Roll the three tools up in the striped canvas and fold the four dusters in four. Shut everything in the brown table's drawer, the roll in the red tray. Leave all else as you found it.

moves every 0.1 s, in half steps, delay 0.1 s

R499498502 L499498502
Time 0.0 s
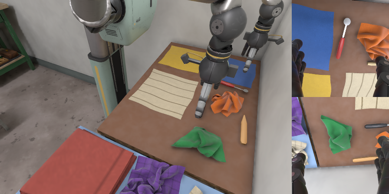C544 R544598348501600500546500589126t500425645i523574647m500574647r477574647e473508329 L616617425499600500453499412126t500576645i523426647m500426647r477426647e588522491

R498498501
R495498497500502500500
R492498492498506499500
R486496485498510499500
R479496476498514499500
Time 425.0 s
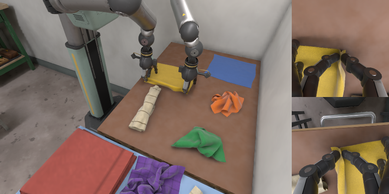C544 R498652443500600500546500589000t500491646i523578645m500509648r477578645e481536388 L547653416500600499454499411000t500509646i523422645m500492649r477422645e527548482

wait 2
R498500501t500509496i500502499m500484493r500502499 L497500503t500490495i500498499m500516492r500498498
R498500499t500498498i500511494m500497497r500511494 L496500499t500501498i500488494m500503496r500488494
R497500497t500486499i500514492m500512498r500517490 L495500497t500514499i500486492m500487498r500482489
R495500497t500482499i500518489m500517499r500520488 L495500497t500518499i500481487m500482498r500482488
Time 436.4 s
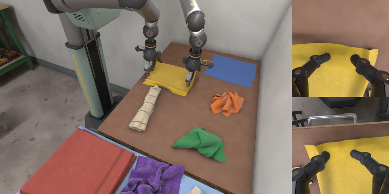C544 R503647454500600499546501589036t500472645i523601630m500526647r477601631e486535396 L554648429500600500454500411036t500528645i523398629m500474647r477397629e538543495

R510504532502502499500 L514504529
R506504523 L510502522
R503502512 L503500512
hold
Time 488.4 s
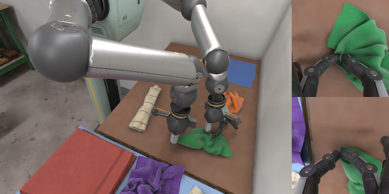C544 R523642337500600500533500595000t500491646i523577645m500507648r477587641e461538315 L565653348516596479412504453000t500509645i523411640m500493648r477416643e543557433

R494482510500490500500 L485468522503482503500
R490478511500486500500 L479458524502478506500
R488476511500486500500 L477456524502476506500i500501500
R490478511498486501500 L479460524502476506500
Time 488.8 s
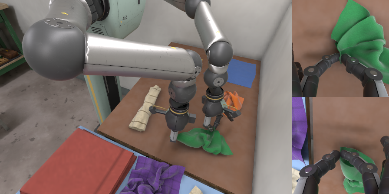C544 R521638338500600500525500597000t500491646i523577645m500507648r477587641e459536315 L562646353515597482419502441000t500509645i523412641m500493648r477416643e548557436

R492480510498486501500 L481466523502474506500i500501501
R490482509500486500500 L483470523502474506500i500504502
R487482507500486500500 L483474521502476506500i500504502
R487482507500486500500 L485476521501476504500i500501500
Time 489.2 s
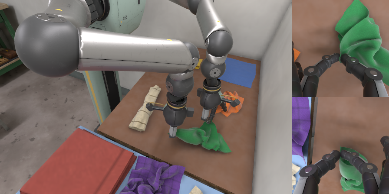C544 R519634340500600500514500599000t500491646i523577645m500507648r477587641e457534315 L558639357514598486432499427000t500509645i523415642m500493648r477416643e551553438

R488482509500486500500 L485478521503474503500i500501500e495480495
R488484509500486500500 L485478521503474503500i500503501e496472493
R488486509500486500500e492494500 L486480518501476504500e499472496
R486486510501486502500 L487482520501476504500i500504502e499478498
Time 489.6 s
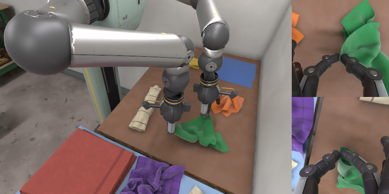C544 R517632341501600500503500600000t500491646i523577645m500507648r477587641e455533314 L555635361514599490447499415000t500509645i523418643m500493648r477416643e552549439

R490482509500486500500e494490500 L488478518501474504500i500503502e495474497
R486488510500486500500 L487486520503476503500i500503501e495478495
R486486508500486500500 L486484518503476503500e497482497
R489482507500486500500 L488480518501476504500e498476501
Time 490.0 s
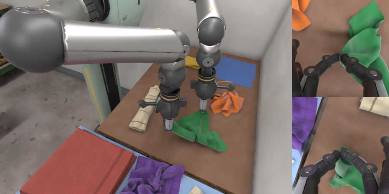C544 R514628343500600500492500600000t500491646i523577645m500507648r477587641e452532314 L552631364513599494464499407000t500509645i523422645m500493648r477416643e552544439

R488484509501486502500 L489482520502474506500e498472501
R486484510501486502500 L489484520503474505500e493476496
R490480509500486500500 L488480518501476504500e495476497
R488484509500486500500 L486482518501476504500e499478502
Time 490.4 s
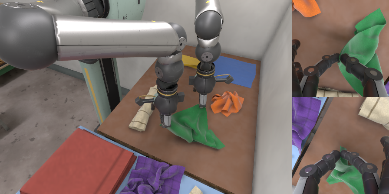C544 R511625344500600500482500598000t500491646i523577645m500507648r477587641e450530314 L550628368510599498483500401000t500509645i523423645m500493648r477416643e552538439

R488482509500486500500 L489478520501474504500e499476502
R488482509500486500500 L490478519501476504500e502474508
R488480509500486500500 L490478519500476506500e505472511
R487480507500486500500e490486503 L490478517498476507500e505474511
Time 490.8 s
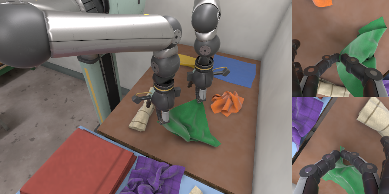C544 R509621345500600500471500596000t500491646i523577645m500507648r477587641e447529314 L547624371507600500502500400000t500509645i523423645m500493648r477416643e553532441

R486478510500484500500e491480504 L488478518497476505500e505474513
R486478510500484500500e490482503 L490478519499476504500e504474514
R486478510500484500500 L492476517497476505500e503472512
R486478508500486500500 L490476517498476507500e506474515
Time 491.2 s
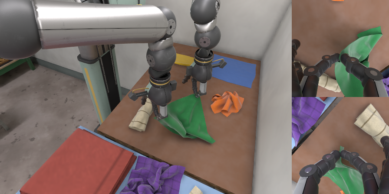C544 R506617347500600500460500592000t500491646i523577645m500507648r477587641e445525315 L545619375503600499520499402000t500509645i523423645m500493648r477416643e555526444

R486478508500486500500 L490476517498476507500e506476517
R486478508500484500500 L490476519497474505500e508482516
R487476507500484500500 L490476519497474505500e509482518
R487474507498486501500e491482504 L490474519498476507500e507478519
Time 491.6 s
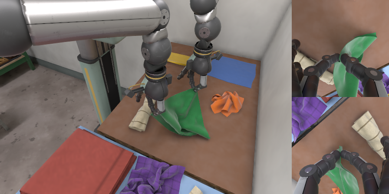C544 R503613348501600500449500586000t500491646i523577645m500507648r477587641e441524315 L543614378500600498539498408000t500509645i523423645m500493648r477416643e557520449

R487474507499486502500e493478506 L490474519500476506500e509484518
R491474506501484502500e491480506 L487474520500476506500e513490517
R493474506500484500500 L487474520497476505500e510484522
R493474504500486500500 L487472520497476505500e506476523
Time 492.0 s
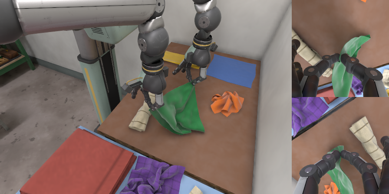C544 R501607349500600500440500580000t500491646i523577645m500507648r477587641e439520316 L541609381496600496556499417000t500509645i523423645m500493648r477416643e559516454

R493474504500484500500 L483472523497476505500e508482525
R497472503499482498500e491482506 L481472523497476505500
R498472501498480499500e490472509 L478472526496476501500
R499470498497478497500 L474470527493476498500
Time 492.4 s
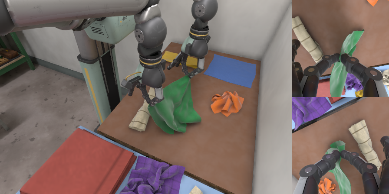C544 R500602349501600500430501571000t500492646i523577645m500507648r477587641e436518317 L537603386494600493570499429000t500509645i523423645m500493648r477416643e561512460

R498468501497476495500 L471470530493476498500
R498466499495476495500 L467468531493476498500e501472527
R499466496495476495500 L461466535493476498500e492460525
R501468498497476495500 L463468532494478500500e493468520
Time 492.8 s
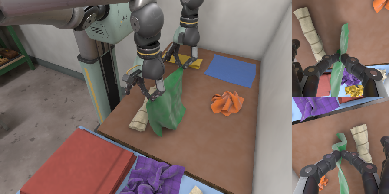C544 R500595348505600497418506557000t500492646i523577645m500507648r477587641e432515318 L530596392498599487582494443000t500509645i523423645m500493648r477416643e563508466

R499474498497482497500 L470474526496482499500e497482513
R499482498498488499500e493488506 L480482520498488499500
R502490499 L491490513498494501500
hold
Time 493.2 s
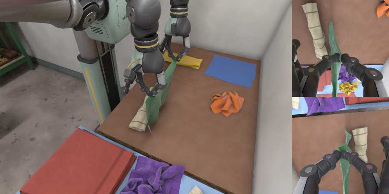C544 R500590347508600496412509546000t500492646i523577645m500506648r477587641e429514319 L525591396501599484588491453000t500509645i523423645m500493648r477416643e562503470

R499498504500500500500
L499500502
hold
hold
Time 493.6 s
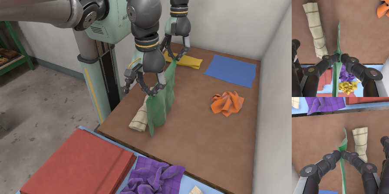C544 R500590347508600496412509546000t500492646i523577645m500506648r477587641e429513319 L525591397501599483588492454000t500509645i523423645m500493648r477416643e562503470

hold
hold
hold
hold
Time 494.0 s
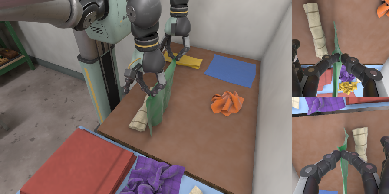C544 R500590347508600496412509546000t500492646i523577645m500506648r477587641e429513319 L525591397501599483588492454000t500509645i523423645m500493648r477416643e562503470

hold
hold
hold
hold
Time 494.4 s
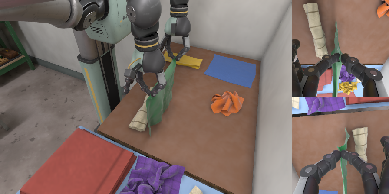C544 R500590347508600496412509546000t500492646i523577645m500506648r477587641e429513319 L525591397501599483588492454000t500509645i523423645m500493648r477416643e562503470

hold
hold
R510496497497500497500 L508498500499498496500
R521496494496500493500 L520496497496498493500
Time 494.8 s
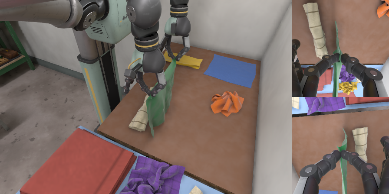C544 R501590347508600496412509546000t500492646i523577645m500506648r477587641e429513319 L525591396501599483588491454000t500509645i523423645m500493648r477416643e562503470

R532496490495500489500 L533496491493500489500
R542498487493500487500 L545496488492500486500
R545498484492500486500 L548498486492500484500
R545498482492500484500 L548498486492500486500
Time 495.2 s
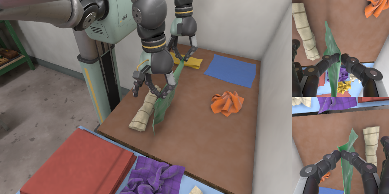C544 R509590343516598492413518546000t500493646i523577645m500506648r477587641e432513319 L533591394510597479587481455000t500509645i523423645m500493648r477416643e562502471

R545498482492500484500e510498499 L545498484492500486500
R544498480492500486500e513496501 L545498482492500486500
R544498478493500487500e516498500 L544498480493500487500
R544502480493498489500 L546502480495500489500
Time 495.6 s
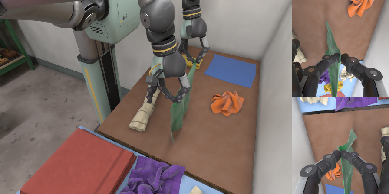C544 R519590338527595486416530544000t500493646i523577645m500506648r477587641e434512319 L544591389520594474585470456000t500509645i523423645m500493648r477416643e562501471

R541506481496500491500 L543506481496500491500
R533510483496500493500 L533512485496500493500
R506520498 L506522498
R479530514501500502500 L477530514501500502500
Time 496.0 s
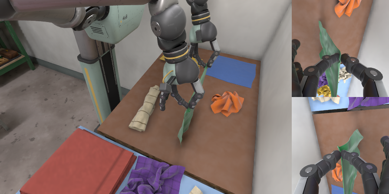C544 R528592334532593484417536543000t500493646i523577645m500506648r477587641e438513319 L552593385525592471583464457000t500509645i523423645m500493648r477416643e562503470

R464532522503500505500 L464532522502500508500e502512493
R464532522504500507500 L464534522504500509500e504514493
R466534521504500509500 L468536521504500509500
R468536519505500511500 L468536521505500511500
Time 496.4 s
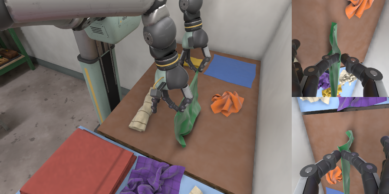C544 R520600338528595486416531544000t500493646i523577645m500506648r477587641e437516317 L545601389520594473584469456000t500509645i523423645m500493648r477416643e563506468

R468534519505500513500e506502498 L468534519505500511500
R466534521507500513500 L466536519507500511500
R464534522507500511500 L466536521507500511500
R464534520505500511500 L466534521505500511500
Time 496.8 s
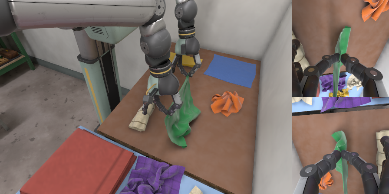C544 R513608342519598490413522545000t500493646i523577645m500506648r477587641e437518317 L538609392513597478586478455000t500509645i523423645m500493648r477416643e565511467

R466534519505500511500 L466534521505500511500
R468532521507500511500 L468534521505500511500
R473524517504500509500 L475526517504500509500
R481518513503500505500 L480518511503500505500
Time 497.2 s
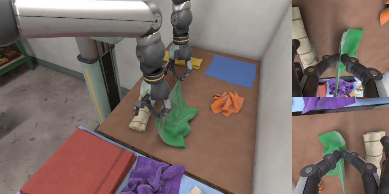C544 R506616346511599494412513546000t500493646i523577645m500506648r477587641e438521316 L531617396505598481588487454000t500509645i523423645m500493648r477416643e567517465

R490508509 L487510507503500503500
R495500503501500502500
R499498502
hold
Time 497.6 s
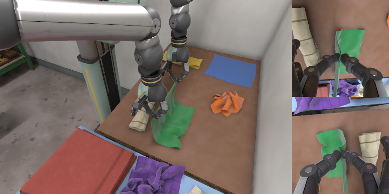C544 R504617346509599495412510546000t500493646i523577645m500506648r477587641e438522315 L528619397503599483588490454000t500509645i523423645m500493648r477416643e567519464

hold
hold
hold
R493502506 L493502506
R486508510 L486510510501500502500
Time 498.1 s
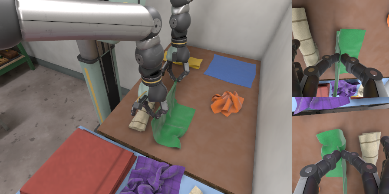C544 R504618347509599496412510546000t500493646i523577645m500506648r477587641e438522315 L529619397503599483588490454000t500509645i523423645m500493648r477416643e567519464

R479518514501500504500 L481518513501500504500
R480526511503500505500e502524493 L481526513501500504500
R495528505503500503500 L493530506503500503500
R509528496501500504500 L512530497503500505500
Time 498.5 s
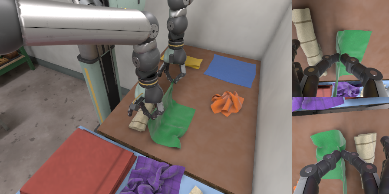C544 R501621348507600497412508546000t500493646i523577645m500506648r477587641e438525315 L525623399500599484588492454000t500509645i523423645m500493648r477416643e567522463

R522524488502500506500 L525526492
R530522488e535508499 L530520488501500504500
R530520488501500502500e528520497 L530520488501500504500e504514501
R528522487502500501500 L528522489e501512498
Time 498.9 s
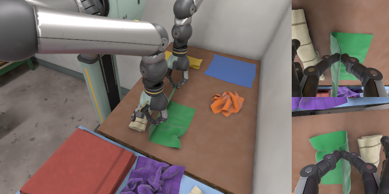C544 R505627346504600498411504546000t500493646i523577645m500506648r477587641e444527314 L529629397497599486589496454000t500509645i523423645m500493648r477416643e569527463

R526524487502500501500 L524522488501500502500
R524524488501500502500 L524526490
R526524489501500502500e531518500 L526526489501500502500
R526526489501500502500e531526500 L526526489501500502500
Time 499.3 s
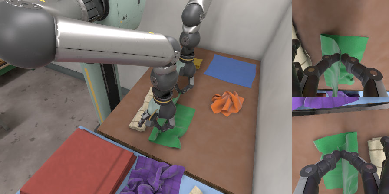C544 R511633343502600499411502546000t500493646i523577645m500506648r477587641e451530314 L535634394495599487589498454000t500509645i523423645m500493648r477416643e569530463

R524528488501500502500e529524501 L524526490501500502500
R524526490 L522528490501500502500
R524526490500500500500 L523528492
R524526490 L522526490
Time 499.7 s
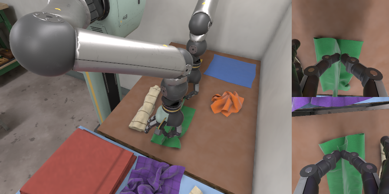C544 R517640340500600500411500546000t500493646i523577645m500506648r477587641e457534314 L541641391494599488589500454000t500509645i523423645m500493648r477416643e569534461

R524526490e523522502 L522528490
R522526490e519530501 L523526492
R516522492 L517520494
R513514495 L511514495
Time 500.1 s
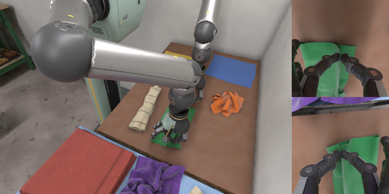C544 R522646337500600500411500546000t500493646i523577645m500506648r477587641e462539315 L546647388493599487588500453000t500509645i523423645m500493648r477416643e569539460

R506504498 L506506500
hold
R499498502
L499498502
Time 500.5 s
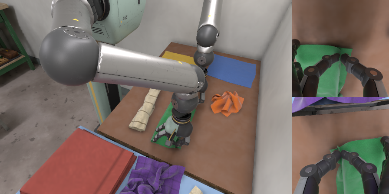C544 R524648336500600500411500546000t500493646i523577645m500506648r477587641e463540315 L548649387493599487589500453000t500509645i523423645m500493648r477416643e569540459

Rt500513494m500480490r500501499 Li500499500m500523488r500493495
Rt500506496i500507497m500489493r500504497 Lt500494496i500493497m500514492
Rt500493499i500514492m500504498r500511492 Lt500506499i500483491m500497497r500486490
Rt500484499i500523485m500515499r500513490 Lt500515500i500478486m500485499r500481486
Rt500482499m500517499r500512490 Lt500516500i500482487m500483499
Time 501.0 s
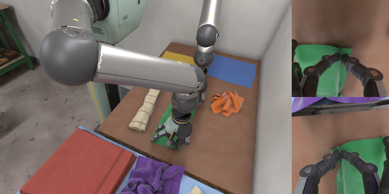C544 R524648336500600500411500546000t500492645i523583643m500508647r477590639e463540315 L548649387494599487589500454000t500510644i523416642m500493647r477414642e569540459

Rt500485500i500513490
Rt500493500m500507500 Lt500507500i500495496m500493500r500496496
Rm500502500 Lt500503500r500497497
R501498502 L501500502i500499499
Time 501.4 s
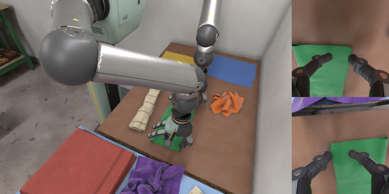C544 R524648336500600500411500546030t500476645i523601630m500523646r477602630e463540315 L548649387494599487589500454029t500524644i523399630m500477646r477399631e569540459

R506502498501500502500 L504502499501500502500
R512506497501500504500 L510506497501500504500
R519508493501500504500 L521508493503500503500i500497497r500496496
R524508490503500503500 L526508487503500503500i500496496
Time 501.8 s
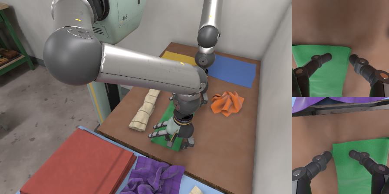C544 R526649335499600501411498546031t500475645i523602629m500523646r477602629e466540316 L549650387492599488589501454031t500525645i523401632m500477646r477400632e569541459

R528504487 L527504485i500496496
R529500486499500498500 L528502487i500496496
R529498486497500497500 L530500488497500497500
R526498489497500497500 L528498489i500496496
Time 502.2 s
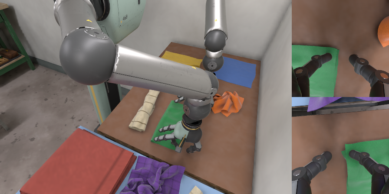C544 R532650332497600502411497546031t500475645i523602629m500523646r477602629e471541318 L555652383490599489588504454031t500525645i523401632m500477646r477400631e567543457

R517494494496500493500 L517494494496500493500
R509488496496500491500 L507488496493500489500
R504480499493500489500 L504480499493500489500
R502474501493500489500 L504474501495500489500
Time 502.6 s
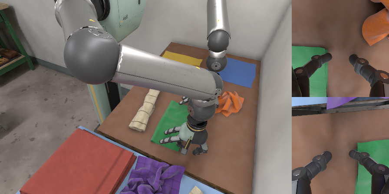C544 R536650330502600500411502546031t500475645i523602629m500523646r477602629e471541318 L560651381495599486589498454031t500525645i523401632m500477646r477400631e567542457

R502470501493500489500 L502470501495500489500
R500468500495500489500 L501468502494500491500e499472502
R499472502496500493500 L501472502496500493500e499476502
R501478502497500495500 L499480502497500495500
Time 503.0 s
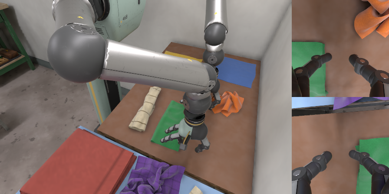C544 R537644330510599495412511546031t500475645i523602629m500523646r477602629e466539316 L561645381503598482588489454031t500525645i523401632m500477646r477400631e568536458

L499488502
hold
R499498502
hold
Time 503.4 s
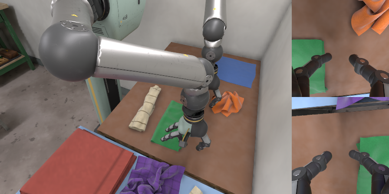C544 R537641329513599494412514546031t500475645i523602629m500523646r477602629e464538316 L561642381505598481588486454031t500525645i523401632m500477646r477400631e568535459

hold
hold
R501494510500504500500t500503500m500497500 L502494514501504498500m500499500
R501490518500510500500t500505500m500496500 L505488528505512495500
R502484531500516500500m500496500 L511480541506520492500
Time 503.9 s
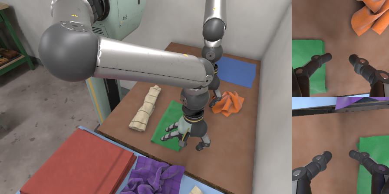C544 R537641330512599494413514547030t500475645i523602629m500523646r477602629e464538316 L561642381506598481587486453031t500525645i523401632m500477646r477400631e568534459

R504480538500520500500t500501500m500499500 L513476550508524492500
R506480540498522501500t500504499i500498502m500493498r500499501 L515476552508526490500
R506482540498524501500t500501500i500501500m500498500r500501500e532486512 L517478549508526490500
R509486541500524500500t500504499i500499501m500495499r500499501 L518482545508526490500
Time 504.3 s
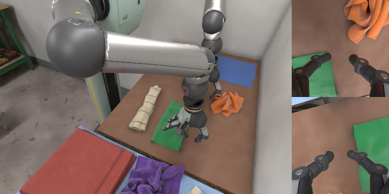C544 R538637337511599492420514559022t500479645i523602629m500519646r477602629e468537317 L564637391509598485577483438031t500525645i523401632m500476646r477400631e570527464

R509490541500522500500t500500501i500501499m500502501r500501500 L517488543508526492500
R509494541502522499500m500501501 L517492541510526491500
R511496541504524499500m500502501 L520496538510526491500e498478507
R513496542505524497500 L524498535508526490500
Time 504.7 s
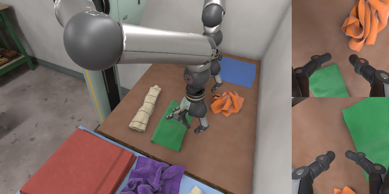C544 R540635345510599490432514572019t500481645i523601631m500517646r477603629e474535320 L568635400514598489561483423031t500525645i523401632m500476646r477400631e570522469

R513498542505524497500 L527498534508526490500
R511500543507524496500 L531500533510526491500
R513498544507524496500 L535500532510526491500
R515498544507524496500 L537500530508526492500e506502515
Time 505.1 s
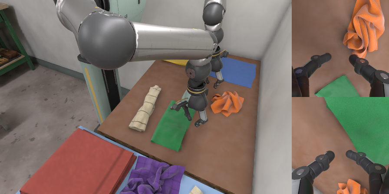C544 R543635354511599493447511584020t500480645i523601631m500518646r477603629e479536322 L574635407519598492543485411031t500525645i523401632m500476646r477400631e570518471

R515498544507524494500 L538502527508526492500e514516521
R514498546507524494500 L541504524510526491500e515522519
R516498545507524496500 L542504520510528491500e515524517
R518498545505524497500 L541502514508526490500e512522513
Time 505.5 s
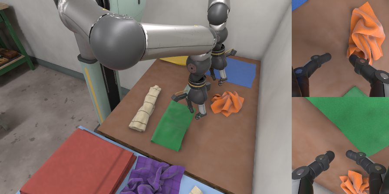C544 R546635364513599496464508593020t500480645i523601631m500518646r477603629e484538324 L583636413524597495523489403031t500525645i523401632m500476646r477400631e572520476

R518498545505524497500 L540504512508526490500e512524513
R518498547507522496500 L539504508508526492500e511528510
R520498546507524494500 L536504505510526491500e510528508
R522498546507524494500 L531504498508526492500e509530502
